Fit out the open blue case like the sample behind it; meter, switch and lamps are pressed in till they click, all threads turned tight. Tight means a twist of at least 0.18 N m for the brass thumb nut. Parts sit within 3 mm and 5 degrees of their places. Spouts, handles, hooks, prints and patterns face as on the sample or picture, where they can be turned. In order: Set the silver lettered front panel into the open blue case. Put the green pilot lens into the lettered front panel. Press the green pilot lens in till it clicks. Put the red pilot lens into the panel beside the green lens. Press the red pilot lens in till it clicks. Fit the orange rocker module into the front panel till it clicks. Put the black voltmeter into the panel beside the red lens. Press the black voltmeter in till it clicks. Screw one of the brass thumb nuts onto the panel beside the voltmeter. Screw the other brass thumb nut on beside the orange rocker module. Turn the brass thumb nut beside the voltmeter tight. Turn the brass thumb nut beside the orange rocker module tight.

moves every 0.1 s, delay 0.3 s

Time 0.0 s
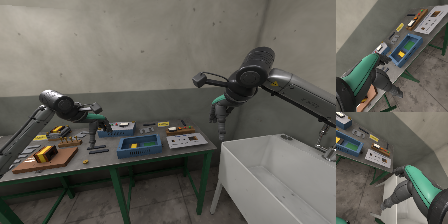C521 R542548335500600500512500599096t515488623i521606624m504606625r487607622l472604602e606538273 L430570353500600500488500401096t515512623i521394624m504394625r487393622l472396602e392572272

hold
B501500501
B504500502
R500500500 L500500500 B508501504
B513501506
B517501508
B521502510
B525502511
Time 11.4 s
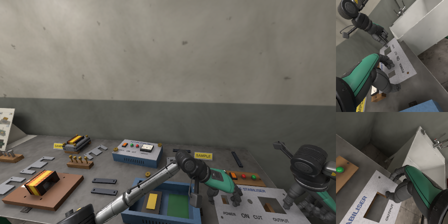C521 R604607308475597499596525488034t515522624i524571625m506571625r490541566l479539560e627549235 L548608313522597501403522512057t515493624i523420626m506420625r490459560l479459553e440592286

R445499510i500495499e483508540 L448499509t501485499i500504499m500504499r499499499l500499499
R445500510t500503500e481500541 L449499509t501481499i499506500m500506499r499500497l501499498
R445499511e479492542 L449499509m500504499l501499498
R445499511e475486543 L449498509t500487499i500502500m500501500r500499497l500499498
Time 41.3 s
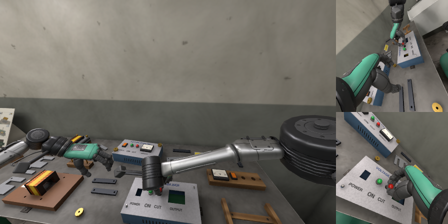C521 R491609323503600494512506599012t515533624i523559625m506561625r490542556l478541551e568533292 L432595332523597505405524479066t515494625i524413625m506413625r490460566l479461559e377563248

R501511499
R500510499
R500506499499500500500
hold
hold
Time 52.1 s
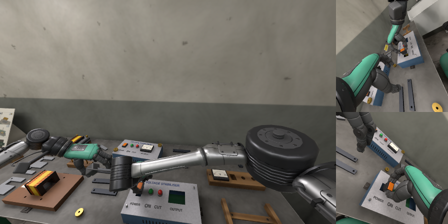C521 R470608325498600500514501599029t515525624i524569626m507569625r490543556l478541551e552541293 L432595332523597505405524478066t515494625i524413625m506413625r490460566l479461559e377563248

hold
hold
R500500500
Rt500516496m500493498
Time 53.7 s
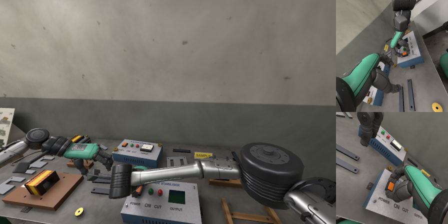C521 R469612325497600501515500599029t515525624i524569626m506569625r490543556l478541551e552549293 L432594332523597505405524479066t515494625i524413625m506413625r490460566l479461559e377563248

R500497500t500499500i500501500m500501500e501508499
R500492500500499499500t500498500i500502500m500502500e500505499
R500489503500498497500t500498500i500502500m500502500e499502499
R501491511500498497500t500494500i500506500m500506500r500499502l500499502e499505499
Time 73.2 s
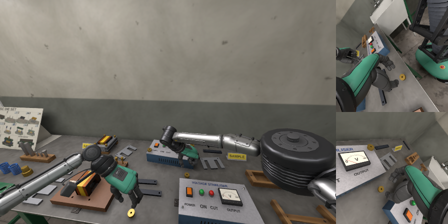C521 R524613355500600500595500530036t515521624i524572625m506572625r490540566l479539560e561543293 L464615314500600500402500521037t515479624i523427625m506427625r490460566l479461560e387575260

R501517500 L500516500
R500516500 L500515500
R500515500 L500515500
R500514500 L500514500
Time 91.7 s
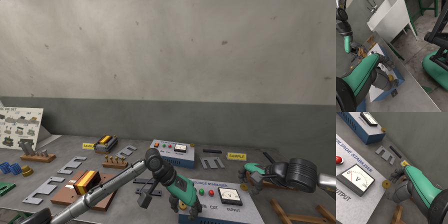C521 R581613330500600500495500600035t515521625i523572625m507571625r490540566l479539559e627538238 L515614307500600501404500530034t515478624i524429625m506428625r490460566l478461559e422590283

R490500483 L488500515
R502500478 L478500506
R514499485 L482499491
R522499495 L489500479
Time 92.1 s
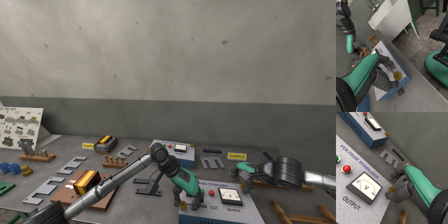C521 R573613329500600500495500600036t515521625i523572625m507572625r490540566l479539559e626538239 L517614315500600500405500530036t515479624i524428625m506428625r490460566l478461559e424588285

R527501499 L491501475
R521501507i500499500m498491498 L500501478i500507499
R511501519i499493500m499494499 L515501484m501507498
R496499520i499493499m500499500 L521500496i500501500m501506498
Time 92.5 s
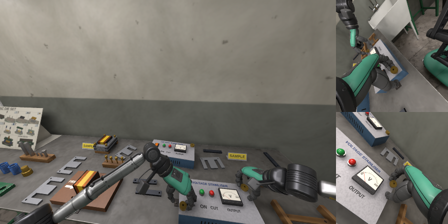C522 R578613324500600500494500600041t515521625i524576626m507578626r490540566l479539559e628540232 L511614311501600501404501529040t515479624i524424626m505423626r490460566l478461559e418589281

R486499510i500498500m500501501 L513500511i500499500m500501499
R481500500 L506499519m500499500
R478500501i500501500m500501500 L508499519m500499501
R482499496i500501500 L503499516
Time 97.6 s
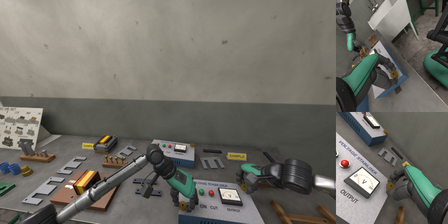C521 R578613328500600500495500600017t515531624i525562626m506564625r490540565l479539558e627540236 L514614312500600501404500530019t515471624i524437625m506437625r490460565l479461558e422589283

R500499500499527500500l500500498 L500499499500525500500t503470488l500500498
R500499499500528500500r500500497l500500498 L500499499500526500500r500500497l500500498
R500499499500528500500 L500499498500526500500
R500499499500529500500t504530487r500501497l500501498 L500499498500527500500t500471488i498517494m501513494r500499497l500499498
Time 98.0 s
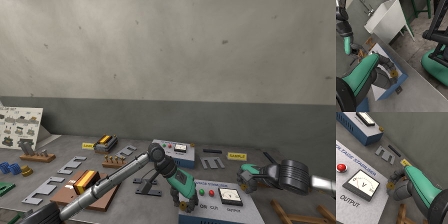C521 R578613327499600499514501599016t514532624i524562626m506564625r490540561l479540555e626540240 L514614312501600500411500546017t516469624i524436625m504439625r490460561l479460555e425587286

R500499499500529500500 L500499498500527500500
R500499499500528499500 L500499498500526500500
R500499498499528500500r500501498l500501498 L500499499500526501500t498470488r500499498l500499498
R500499498499529500500 L500499499500526501500
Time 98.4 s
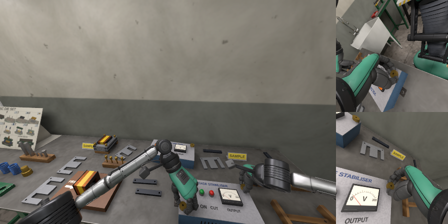C522 R578613328499600500551500586016t514532624i523562626m506564625r490540558l479540553e623540248 L514614311501600500434500575016t518469624i524437625m505439625r490459558l479459553e433584291

R500499498500529500500 L500499498500526500500
R500499498500526500500r499502499 L500499498500524500500r499499499
R500499498499517500500 L500499499500516500500
R500499498499507500500
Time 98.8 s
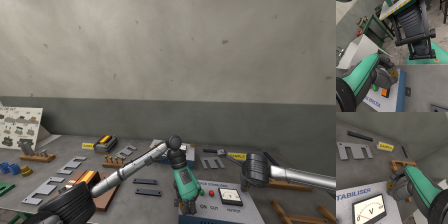C522 R578613328499600500580500559016t515532624i524562626m506564625r490541556l478541551e618541258 L514614311500600500465500594016t517469624i524437625m505439625r490458556l478458551e440581295

hold
hold
R500499498500506500500 L500499498500506500500
R500499498500517500500 L500499498500516500500t498470487r500499500
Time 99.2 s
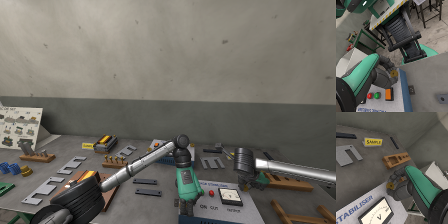C522 R578613328500600501591500542016t515532624i524562626m506564625r490543556l478541551e616542261 L514614312501600500483501599016t517469624i524437625m505439625r490458556l478458551e443579296

R499499498499526501500 L501499498501523500500
R499499498499529501500 L501498498501526500500
R499499498500530501500 L501498498501526500500
R499499498500530500500 L501498499500526500500
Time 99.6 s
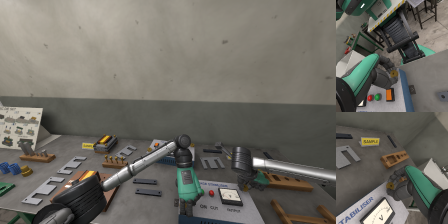C522 R578613328500600501596500528016t515532624i524562626m506564625r489543556l478541551e613543265 L514614311501600499496501600016t517469624i524438625m505439625r490457556l478458551e447577297

R499499498499530501500 L501498499500526500500
R499499499499530501500 L500498498500526500500t496470487m501512494
R499499498500524501500 L500498498500521500500
L500498499500512500500
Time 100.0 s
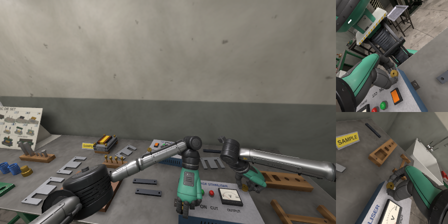C522 R578613328500600501599500487016t514532624i524562626m506564625r489543556l478541551e608545271 L514614312500600500531500595016t517469624i524437625m505439625r490457556l478458551e451567301

hold
hold
R499499499500500500500 Le498495501
Rt507530487 Lt495471488m499512495
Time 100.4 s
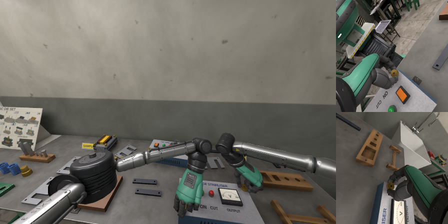C522 R578613328500600501592500461016t513531624i524561626m506564625r489543556l478541551e605547273 L514614311500600499553500585016t517469624i525436625m506439625r490457556l478458551e453562303

hold
hold
R499499499500500500500
hold
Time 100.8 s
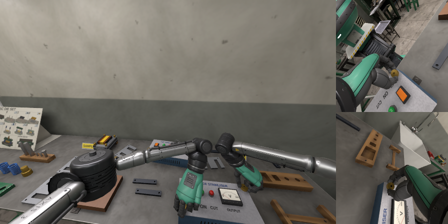C522 R578613329501600501592500461016t512531624i524561626m506564625r489543556l478541551e605547273 L514614312500600500552500585016t516469624i524436625m505439625r490457556l478458551e453561303

hold
Rt508530487
Rt508529488 Lt495471487i497518493m501512494
Rt504514496i499491497m500493497
Rt499500500i500501500m500500501
Rt500499500m500501500
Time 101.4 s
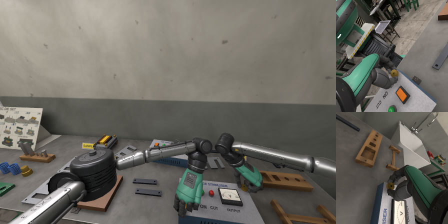C522 R578613329502600501592499461016t513531624i524561626m506564625r489543556l478541551e605547274 L514614312500600500552500585016t516469624i524436625m505439625r490457556l478458551e453561303

Rt500499500i499502500m500502500
Rt500499499i499502499m500502499
Rt500497500i499503500m500503500
Rt501493500i500509500m500507500r500499502l501498502
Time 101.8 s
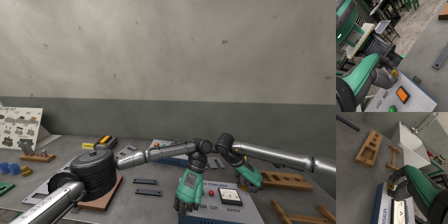C521 R578613329501600501592499461021t512529624i524563626m506566626r489543556l478541551e605547274 L514614312501600499552500585017t516469624i525436625m507439625r490457556l478458551e453561303

Rt502494500i500509499m500505500r500498506l501498505
Rt502496500i500505499m500502500r500499505l500499504 Lt494471488m499511495
Ri500500499r500499503l500501504
R499500499i500498500r501498504l500500504
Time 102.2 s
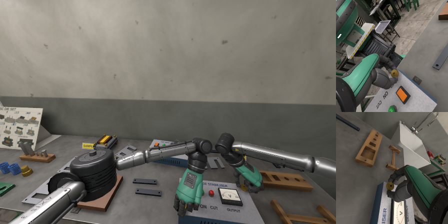C521 R578613329501600501592499461033t513524624i524571626m506572625r490542558l479540553e605547274 L514614312501600499552500585017t516469624i525437625m507439625r490457556l478458551e453561303

R498500496500500501500l501499504
R497500496499488501500r500499503e505493496
R498500497499470501500r500500502
R500499499500457500500
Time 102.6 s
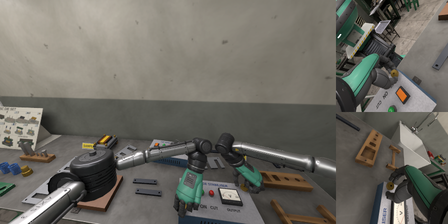C521 R578613328501600501592500461034t514522624i523571625m506571625r490540563l478540557e605547274 L514614312500600500552500585016t515469624i525437625m506439625r490457556l478458551e454561303

R500499499500453499500r500501501
R500499500500452499500
R500499499500452500500
R500499499500452500500
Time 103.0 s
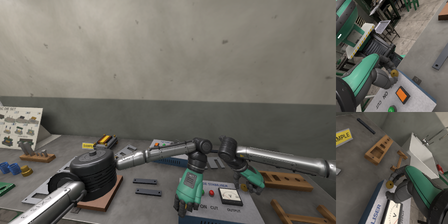C522 R577613328500600500600500503034t514522624i523571625m506571625r490539565l479539559e611543268 L514614312500600500552500585016t515469624i524437625m506439625r490457556l478458551e454561303

R500499499500452500500
R500500499500452499500
R501499499501452500500e518499458
R501499500501452500500
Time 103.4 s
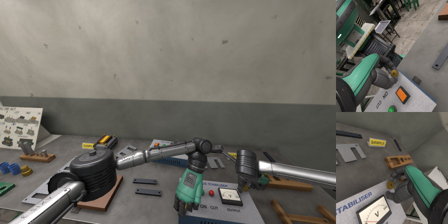C521 R577613328500600500577500564033t515523624i523571625m506571625r490540566l479539559e620541254 L514614312500600500552500585016t515469624i524437625m506439625r490457556l478458551e453561303

R501499500501452500500
R501499500501464500500
R501499501501482501500
hold
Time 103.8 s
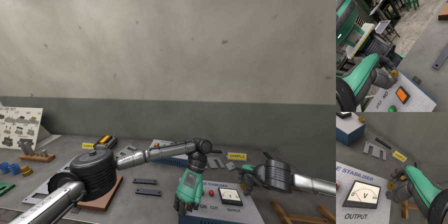C521 R577613327502600500511500599033t515523624i523571625m506571625r490540566l479539559e626541239 L514614312500600500552500585016t515469624i524437625m506439625r490457556l478458551e453561303

hold
hold
hold
hold
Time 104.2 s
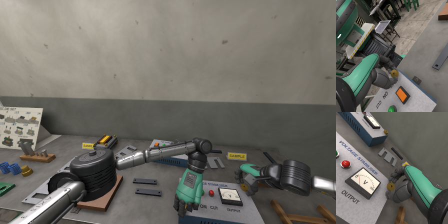C522 R577613328501600501495499600033t515523624i523571625m506571625r490540566l479539559e627541236 L514614312500600500552500585016t515469624i524437625m506439625r490457556l478458551e454561303

R500499498
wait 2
Lt494471487
R500500500
hold
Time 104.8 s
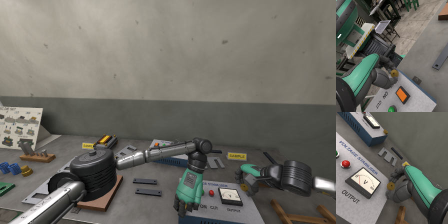C521 R577613327501600501496499600033t515523624i523571625m506571625r490540566l479539559e627541236 L514614312500600500552500585016t515469624i524437625m506439625r490457556l478458551e454561303

Rt500502501i500498501m500496500
R501500500t500504501i500496501m500495500 Lt507477492i496522492m500512495
R502500502i500496500m500495500 Lt513489497i497516495m499512494
Rt500506500i500493500m500499500 Li497515495m499513494
Rt500506500i500493500 Lt512490496i496516494m499514493
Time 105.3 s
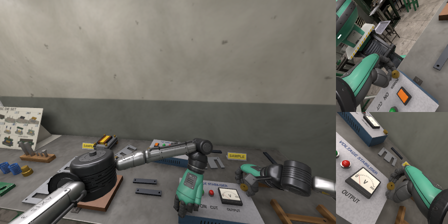C521 R577613328501600501496499600030t515524625i523569626m506569626r490540566l479539559e627541236 L514614311500600499553500585000t505448615i524440624m506442624r490457556l478458551e454561304

Rt500506500 Lt512489496
Rt500506499i500500499 Li496518494m499515493
Rt501509497i499494498m500495498 Li496518493
Rt502520493i498488496m500490496r500500498l500501498 L500500504t511489495i496519493m497517492
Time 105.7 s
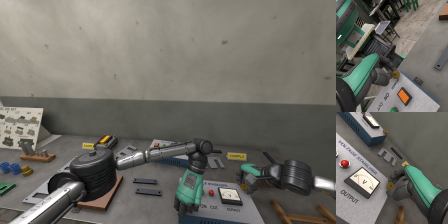C521 R578613328501600501496499600021t515530625i524564626m506568626r490540566l479539559e627541237 L514614311501600499553500585000t507447616i525440626m508442625r490457556l478458551e454561304

Rt503527489i498483495m500486495r500500497l501500497 Lt511488495
Rt502522492i498486496m500489496 Li495519493
Rt502522492r500500497l501500497 L499501505501499500500t510487494m495517491
Rr500500497
Rl500500498 Li495519492
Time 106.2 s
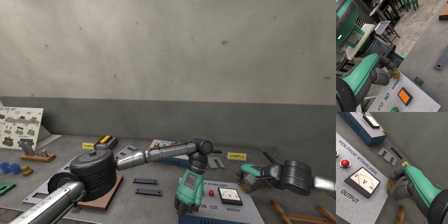C521 R578613328501600501496499600017t515532624i524562626m506566625r490540563l479539557e627541237 L514613311501600499553500585000t508447617i526441626m510443625r490457556l478458551e454561304

R500500501499502500500r500500497l500500498
R500500501499512500500 Lt510486493m495518491
R500501501500522500500r500501497l500501498
R500501501500527500500l500501498
